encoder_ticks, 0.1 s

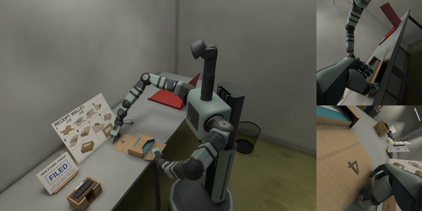R joints 108 45 31 85 6 -10 -87, 575 -281 -2, 8 -7 -99, 71 70 1, 22, tips 13 15 91, 14 62 91, 5 37 53, -8 35 47. L joints 97 39 39 118 -19 -12 -111, 360 -6 44, 0 -52 -85, -1 85 -52, 29, tips 14 -18 105, 18 -60 105, 3 -60 105, -10 -60 102. Torso joints 695. Base. Camera 620 921 1061, -24 -80 -56, -95 31 -3
3278,2555,2400,3016,2116,1930,1059,22,13,15,91,14,62,91,5,37,53,-8,35,47,3155,2487,2490,3385,1836,1911,788,29,14,-18,105,18,-60,105,3,-60,105,-10,-60,102,695,0,0,2048

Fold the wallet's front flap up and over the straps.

3269,2553,2400,3011,2112,1929,1058,7,14,21,90,15,55,90,5,38,52,-8,36,47,3181,2477,2528,3382,1864,1911,833,28,12,-20,105,18,-59,106,3,-60,105,-10,-60,102,698,0,0,2048
